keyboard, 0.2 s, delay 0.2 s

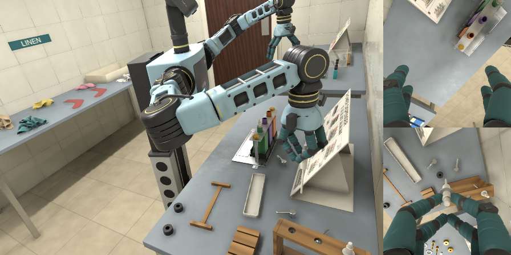R 205 369 490, 0 100 -1, 62 -1 -78, 7, tips 18 -12 130, 19 12 130, -19 6 128, -19 -6 128. L 381 285 1144, 0 100 0, -99 0 -11, 112, tips 19 66 131, 19 -67 131, -19 -66 131, -19 66 131. Base. Camera 686, -8 46 89, 99 17 0

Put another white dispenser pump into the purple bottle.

R> d3 r2 w51 q3 x7 L> x1
